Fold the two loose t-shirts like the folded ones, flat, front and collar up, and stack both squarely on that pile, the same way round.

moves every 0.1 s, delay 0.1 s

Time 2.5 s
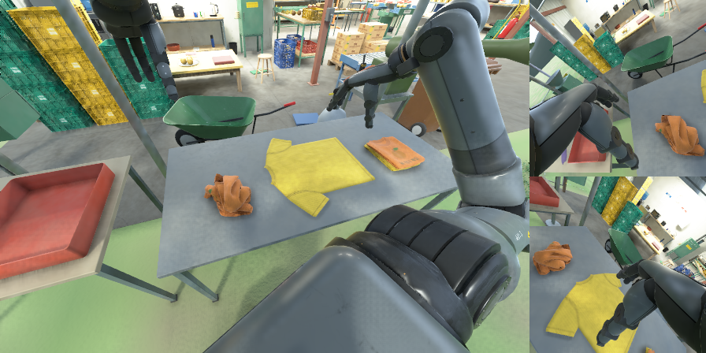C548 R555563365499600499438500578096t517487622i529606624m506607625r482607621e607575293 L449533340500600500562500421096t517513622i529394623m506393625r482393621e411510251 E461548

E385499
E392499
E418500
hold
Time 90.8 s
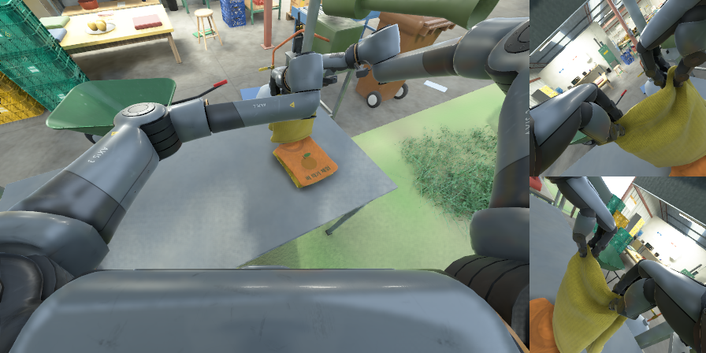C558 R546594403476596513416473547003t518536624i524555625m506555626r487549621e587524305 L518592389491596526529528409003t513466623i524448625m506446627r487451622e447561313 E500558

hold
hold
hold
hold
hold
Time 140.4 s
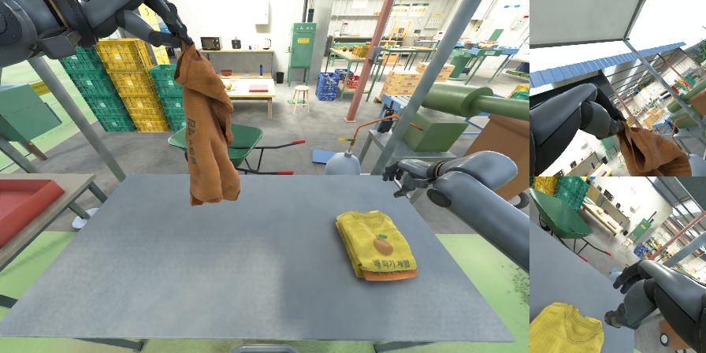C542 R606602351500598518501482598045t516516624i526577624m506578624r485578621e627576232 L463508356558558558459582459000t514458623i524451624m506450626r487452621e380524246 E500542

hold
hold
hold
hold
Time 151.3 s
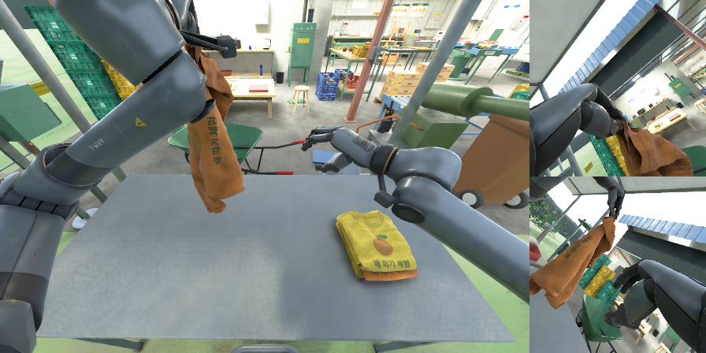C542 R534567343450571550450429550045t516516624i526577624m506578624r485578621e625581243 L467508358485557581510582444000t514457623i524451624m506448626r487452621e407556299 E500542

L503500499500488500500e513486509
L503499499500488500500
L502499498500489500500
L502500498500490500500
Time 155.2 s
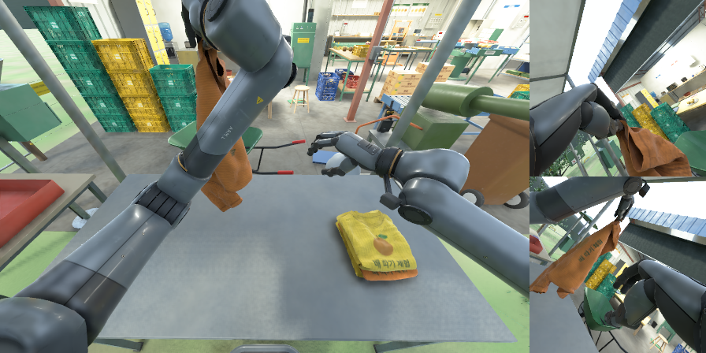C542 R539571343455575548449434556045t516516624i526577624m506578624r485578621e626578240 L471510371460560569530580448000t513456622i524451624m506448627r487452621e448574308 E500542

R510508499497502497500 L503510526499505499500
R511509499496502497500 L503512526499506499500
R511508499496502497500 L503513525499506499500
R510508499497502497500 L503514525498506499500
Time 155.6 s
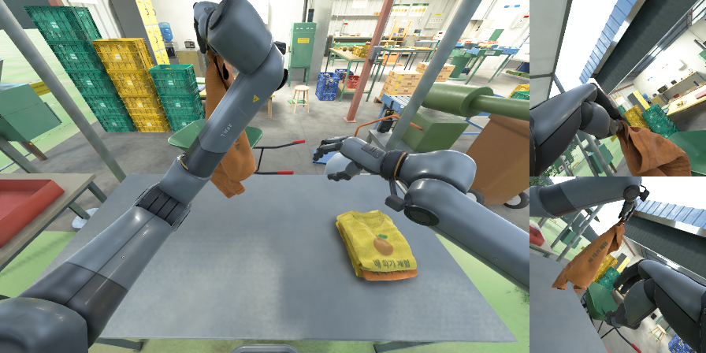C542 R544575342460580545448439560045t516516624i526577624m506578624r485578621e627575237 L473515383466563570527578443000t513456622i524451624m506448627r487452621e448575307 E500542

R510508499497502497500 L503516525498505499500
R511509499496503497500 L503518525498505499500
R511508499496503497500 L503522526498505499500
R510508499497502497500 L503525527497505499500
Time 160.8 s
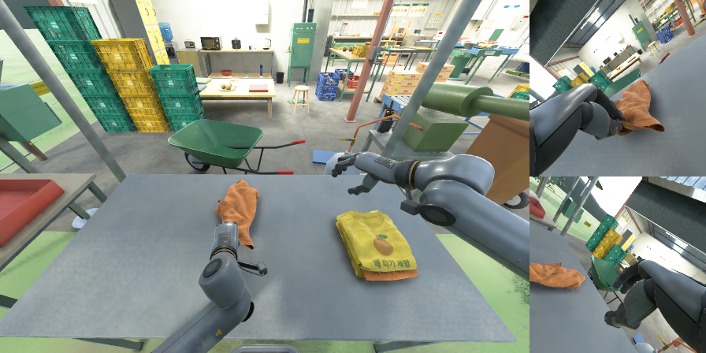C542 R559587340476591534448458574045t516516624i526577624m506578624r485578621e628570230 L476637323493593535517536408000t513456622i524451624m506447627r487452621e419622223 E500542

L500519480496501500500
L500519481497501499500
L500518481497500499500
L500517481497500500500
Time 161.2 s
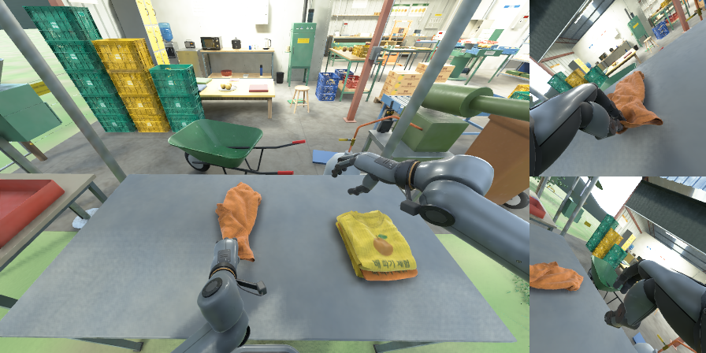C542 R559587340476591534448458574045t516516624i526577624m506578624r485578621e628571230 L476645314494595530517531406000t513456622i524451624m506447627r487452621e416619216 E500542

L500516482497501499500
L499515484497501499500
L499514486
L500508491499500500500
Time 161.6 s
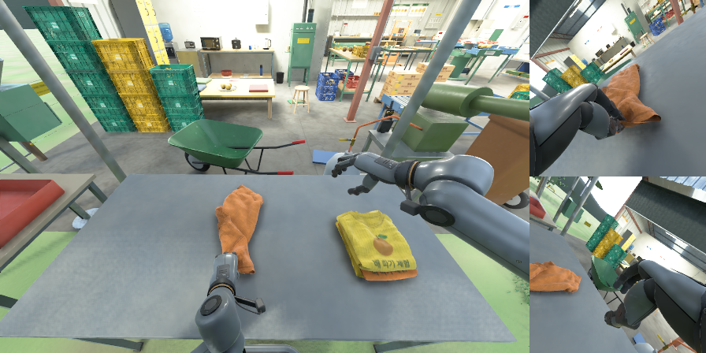C542 R559587340476591534448458574045t516516624i526577624m506578624r485578621e628571230 L476653306496596526517527405000t513456622i524451624m506447627r487452621e414616210 E500542

hold
hold
hold
hold
L500500500
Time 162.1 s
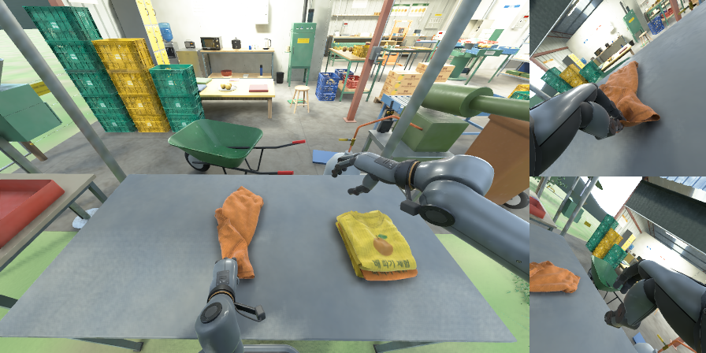C542 R559587340476591534448458574045t516516624i526577624m506578624r485578621e628571230 L476655303496597526517526405000t513456622i524451624m506447627r487452621e413615209 E500542

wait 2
L500501499498500500500t508472485i499517491m500512492r500496500
L500503496496500499500t505497497i500498499m500494498r499485501
L500503495495500499500t503520501i502478501m500479500r498476501
L499503495494500499500t501528502i502474501m500480498r498476500
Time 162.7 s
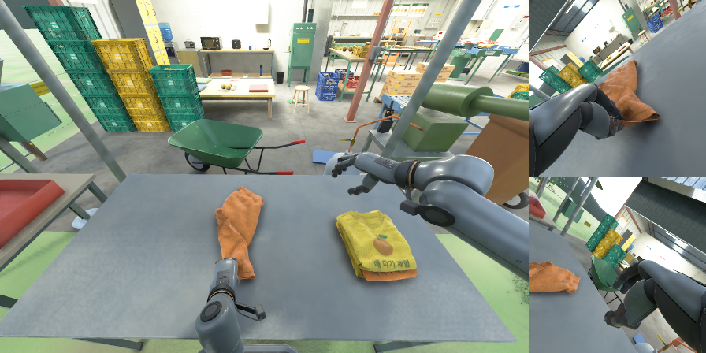C542 R559587340476591534448458574045t516516624i526577624m506578624r485578621e628571230 L476655302496597523517523404000t513455622i524450624m506445627r487448621e414615209 E500542

L499503497t505531502i503474500m500482498
L500501498498500500500t502516501i501487499m500492498
Lt501504500i500496499m500497499
L500500500i500501500
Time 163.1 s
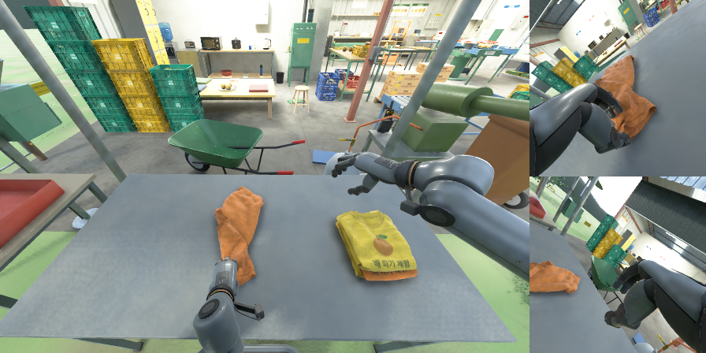C542 R559587340476591534448458574045t516516624i526577624m506578624r485578621e628571230 L476656301497598517517517403045t517485624i526423624m506423624r485424621e414616208 E500542

hold
Lt500499500
L499491501499500500500e497501504
L497479501497501499500
L496472501495502499500
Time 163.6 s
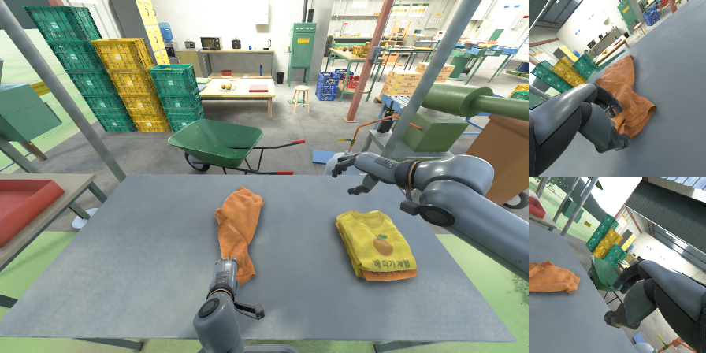C542 R559587340476591534448458574045t516516624i526577624m506578624r485578621e628571230 L476655301497599516517517403042t517483624i526424624m506424624r485424621e414616209 E500542

L494470501495502499500
L492470503496503500500
L491475504496503500500
L493486503
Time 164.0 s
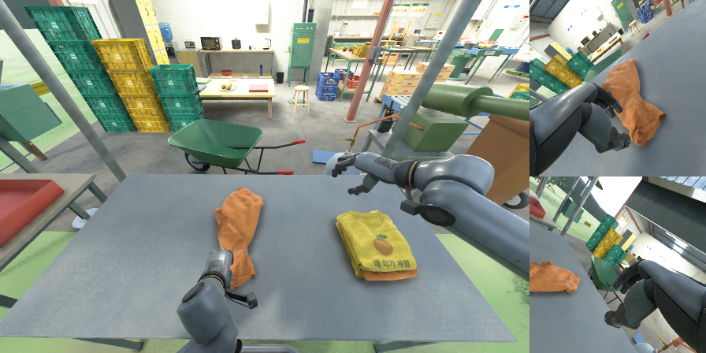C542 R559587340476591535448458574045t516516624i526577624m506578624r485578621e628571230 L473642301499600510513510401042t517483624i526424624m506424624r485424621e413616211 E500542

L497495502
R500500500
hold
Rm500499500r500499500 Lt500501500i500498500m500499500r500499500
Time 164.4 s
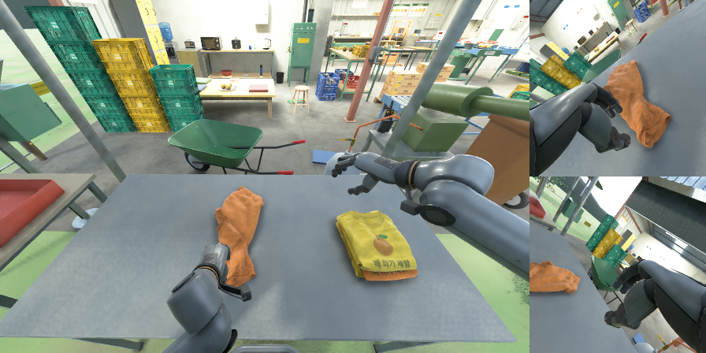C542 R559587340476591534448458574045t516516624i526577624m506578624r485578621e628571230 L472639302499600508512508401042t517483624i526424624m506424624r485424621e413617213 E500542

R495505502499503500500t500502500i500499500r500497500 L497500503501501500500t500507500i501493500m500493500r499493500
R487511506497506499500t501513498i499493499m500496499 L492500507501502500500t500509500i501491500m500491500r499491500
R481515508496508499500t500503500i500498500m500498500 L488500511502503500500m500493500
R479517508496509499500t501512498i500494499m500496499 L485499513502504500500
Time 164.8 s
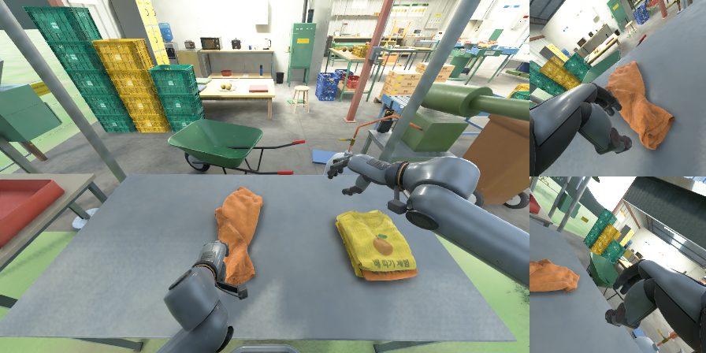C542 R554591343479592532453462580034t517523623i526573624m506575624r485575621e628571236 L469638305499600510509510401058t517490624i527416625m506416624r484416621e410615213 E500542

R479519508496510499500t500495501i500502501m500500501 L484498513502504500500e483490502
R478519508496511499500 L484498513503504500500e483489502
R476520507495512499500 L484497514503504500500
R475521507495512498500 L483497514503504500500
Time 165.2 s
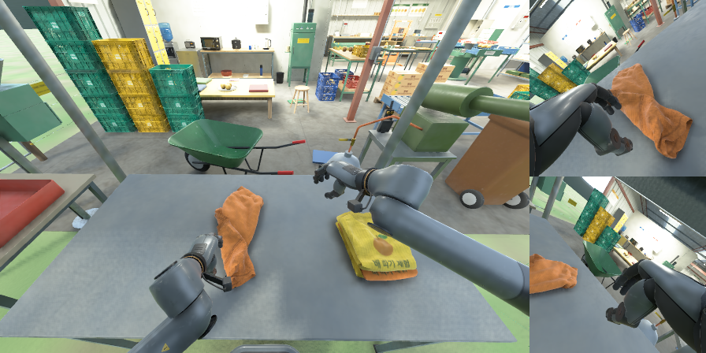C542 R545600346486595528467469589039t517519624i526575625m506575625r485575621e623582249 L462638311500599513503513401060t517492624i527415624m506415624r484415621e404611214 E500542

R474521507495512498500 L481496515504505500500
R473521506494513498500 L480497514504505500500
R473520504494513498500 L480496514503505500500
R473520504494513499500 L480495514503505500500
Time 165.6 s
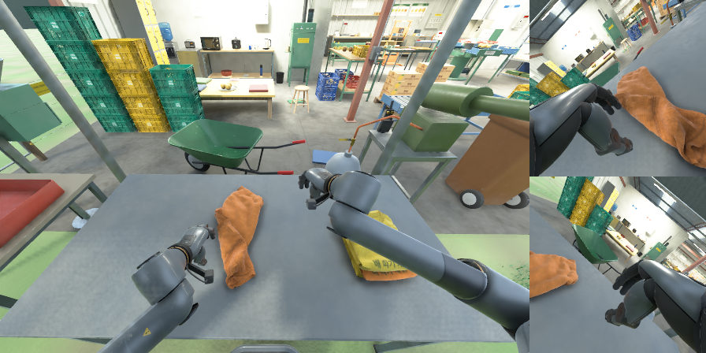C542 R533610348494597522484478596040t517518624i526575625m506575625r485575621e612594264 L453636318501598518495518402060t517492624i527415624m506415624r484415621e397605214 E500542

R473520503493514499500 L480495513504506500500
R472520502493514499500 L479495512505507499500
R472519501494514500500 L478493512506507498500
R473518500495515501500 L478492512506507498500
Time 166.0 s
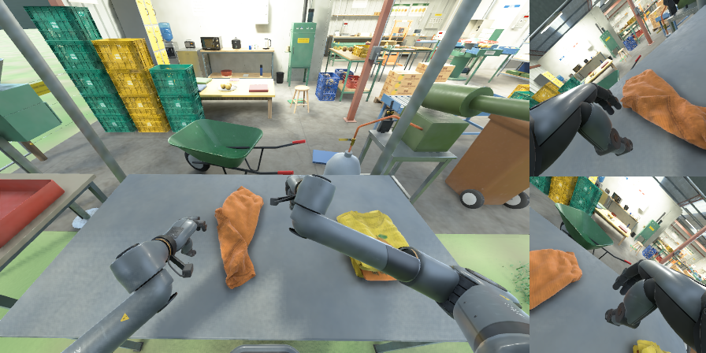C542 R523618349499599513502487599040t517518624i526575625m506575625r485575621e600600273 L445634323504597523487524404060t517492624i527415624m506415624r484415621e392600212 E500542

R474517498495515502500 L478492512506508498500
R474517497495514503500 L478491512506508498500
R474518496494514503500 L478489511506508498500
R475517495494515503500e467508508 L478489511506508498500
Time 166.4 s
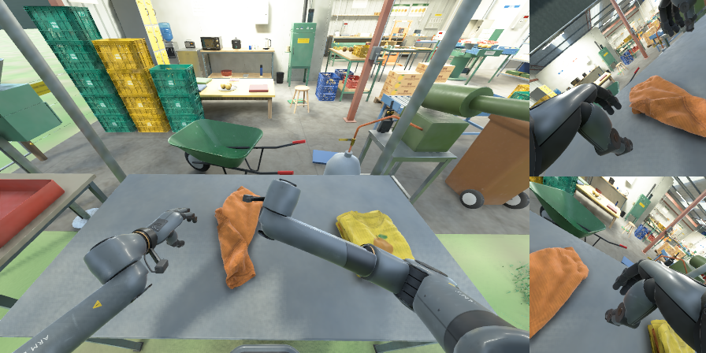C542 R511625347498600506524495597040t517518624i526575625m506575625r485575621e585606279 L436630329510594531477533408060t517492624i527415624m506415624r484415621e386589211 E500542

R475516493495515503500 L479489511506507498500
R476515492495514503500 L479488510506507497500
R477514491495513503500 L479487509505507498500
R477513490495513502500 L480486509505507498500
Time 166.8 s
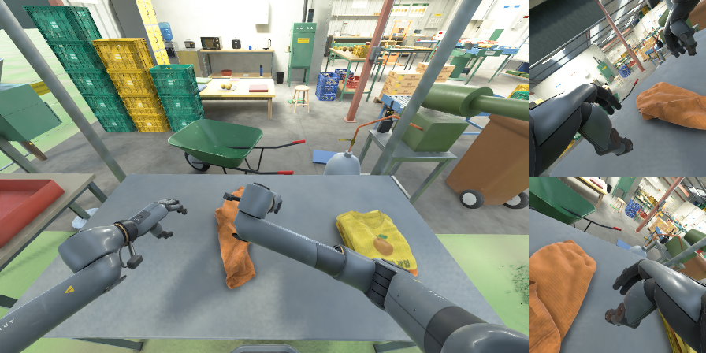C542 R500632344494600498545504589040t517518624i526575625m506575625r485575621e570610282 L427624333518591538468542415060t517492624i527415624m506415624r484415621e379576213 E500542

R478513490495513502500e474501502 L481486508505507498500
R479512490496513503500e480497505 L481487508505507498500
R481510489496512503500e484496506 L482487507505507498500
R482509488496511502500e491488515 L483487506505506498500
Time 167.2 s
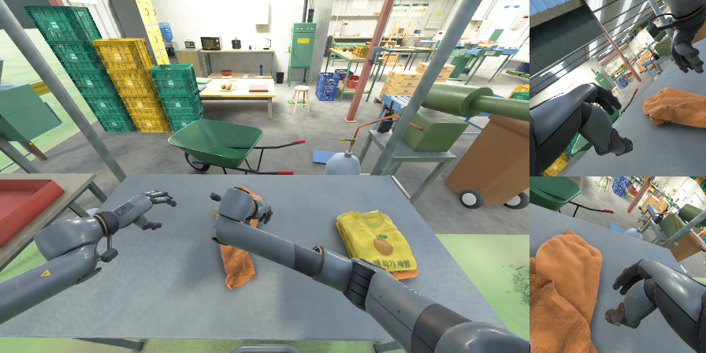C542 R490638339490599493562512578040t517518624i526575625m506575625r485575621e559611282 L418618337525587542460549423060t517492624i527415624m506415624r484415621e375558218 E500542

R482508489496511502500e497479523 L484487506505506499500
R485508489496510502500e497479522 L485488505504505499500
R486507489496509502500e495484515 L486489504503505498500
R488505490496509502500e493488510 L487489504503505498500
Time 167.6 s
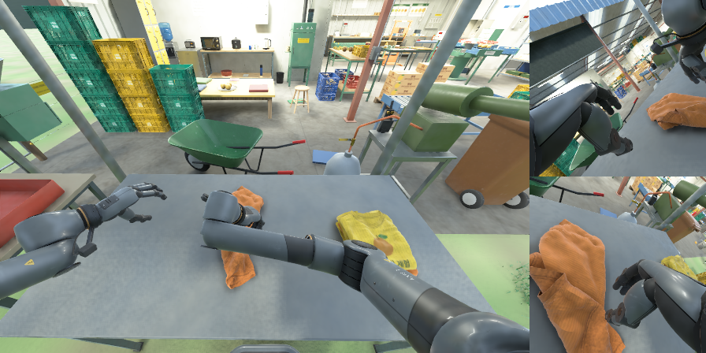C542 R483641334486598489573518566040t517518624i526575625m506575625r485575621e556603290 L411612340530583546455555430060t517492624i527415624m506415624r484415621e374547223 E500542

R491503493498506502500e494493506 L491492503
R496501497499502501500 L497497501501501500500
hold
hold
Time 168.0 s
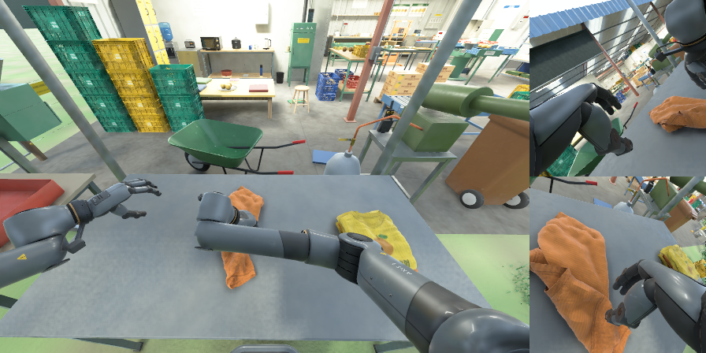C542 R480643332483598488577521560040t517518624i526575625m506575625r485575621e554600293 L409610341533582547453557433060t517492624i527415624m506415624r484415621e375543226 E500542

R500504500501500499500e500498502
R499509499502500498500e499495504
R499513500502500497500e499492506
R499514500502500497500e498491507
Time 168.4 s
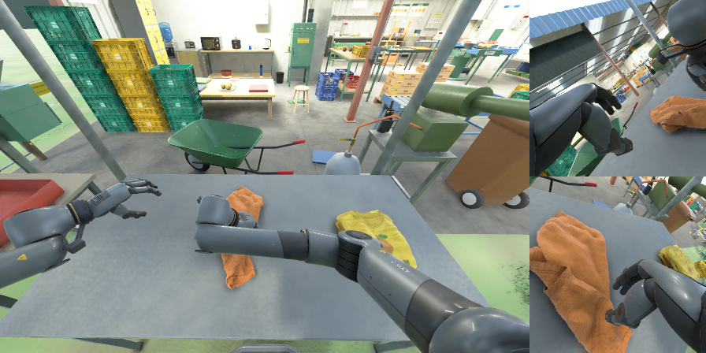C542 R480645331486598489578518560040t517518624i526575625m506575625r485575621e553599294 L408610341533582547453557433060t517492624i527415624m506415624r484415621e375544226 E500542

R499515500503500497500e497490507
R499516499503500497500e497490507
R500516499e498491507
R500514500e499496503
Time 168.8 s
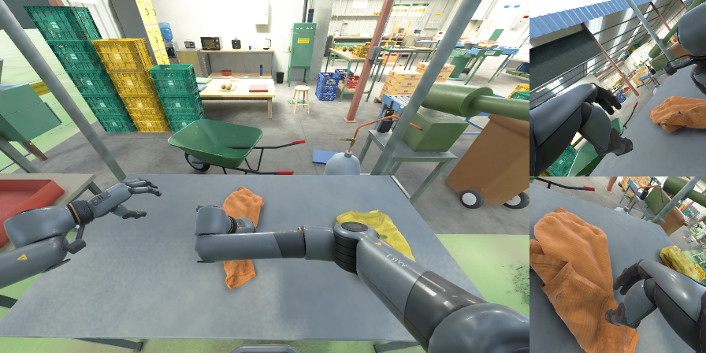C542 R479652331490599493578512561040t517518624i526575625m506575625r485575621e552595297 L408610341533582547453557433060t517492624i527415624m506415624r484415621e375543226 E500542

R500512500
R500511500
hold
R500502500
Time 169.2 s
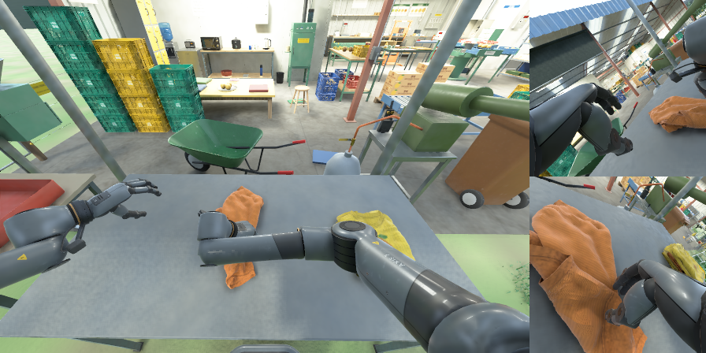C542 R479658332490599493579512561040t517518624i526575625m506575625r485575621e551595297 L408610341533582547453557433060t517492624i527415624m506415624r484415621e375544226 E500542

hold
hold
R500500499t500504500i500496500m500497500r500497500
R499500499t500506500i499494500m500495500r501494500
R499499499t500506500m500495500
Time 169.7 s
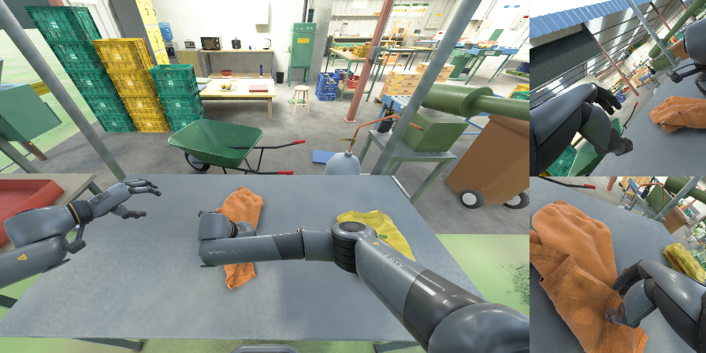C542 R479658331490599493578512561037t517520624i526573625m506574625r485574621e551595297 L408610341533582547453557433060t517492624i527415624m506415624r484415621e375544226 E500542

Rt500506500i499494500m500495500r501494500
Rt500505500i499494500m500495500r501494500
R500500499t500505500i499494500m500495500r501494500
R499500499t500505500i499494500m500494500r501494500
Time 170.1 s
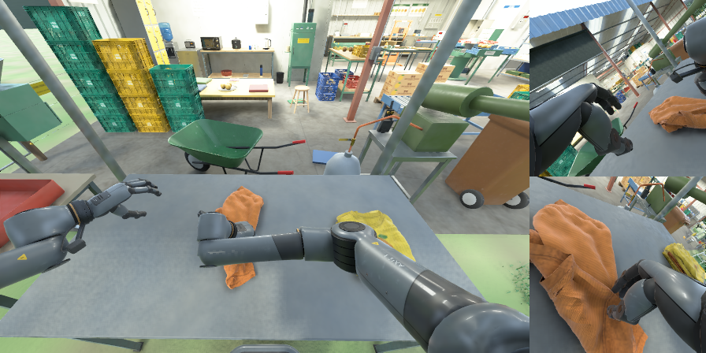C542 R479658331490599493578512561023t517527624i525566625m506567625r486566621e551595297 L409610341533582547453557433060t517492624i527415624m506415624r484415621e375544226 E500542

Rt500505500i499494500m500494500r501494500
Rt500505500i499494500m500494500r501494500
R500499500t500505500i499493500m500494500r501494500
Rt500506500i499493500m500494500r501494499
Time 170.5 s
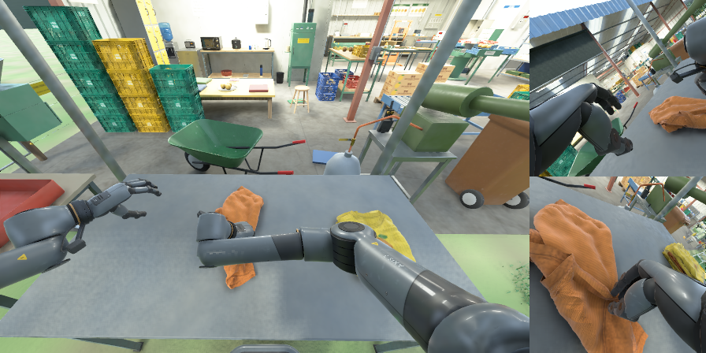C542 R479658331490599493578512561010t517533624i525559625m506560625r486559621e551595297 L409610341533582547453557433060t517492624i527415624m506415624r484415621e375544226 E500542

R499499499t500506500i499493500m500494500r501494499
Rt500506500i499493499m500494500r501494500
Rt500506499i499494498m500494499
Rt500507499m500494499r500495500
